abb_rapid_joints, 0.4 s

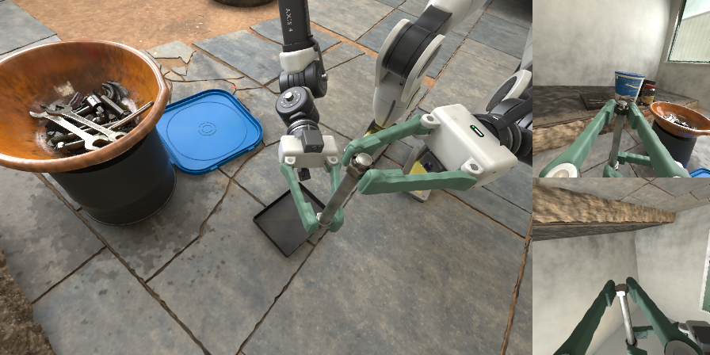R joints 67 21 -101 58 59 19 56, 588 -51 379, 72 69 4, -69 72 -1, 21. L joints 64 20 -91 93 54 -5 -156, 581 -45 520, 83 -55 3, -55 -84 -2, 23. Torso joints 127. Camera 792 -37 747, -47 -29 -83, -62 78 8
T_ROB_R: MoveAbsJ [66.9,20.7,-101.3,58.0,59.3,19.0,56.3], vmax, fine, tool0;
T_ROB_R: g_MoveTo 20.5;
T_ROB_L: MoveAbsJ [64.3,19.9,-91.3,93.2,54.3,-4.8,-156.1], vmax, fine, tool0;
T_ROB_L: g_MoveTo 22.6;
Set_torso [127.5];

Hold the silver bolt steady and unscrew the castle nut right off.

T_ROB_R: MoveAbsJ [66.8,20.7,-101.3,58.0,59.4,19.0,56.2], vmax, fine, tool0;
T_ROB_R: g_MoveTo 0.0;
T_ROB_L: MoveAbsJ [64.3,19.9,-91.4,93.2,54.5,-4.8,-156.7], vmax, fine, tool0;
T_ROB_L: g_MoveTo 0.0;
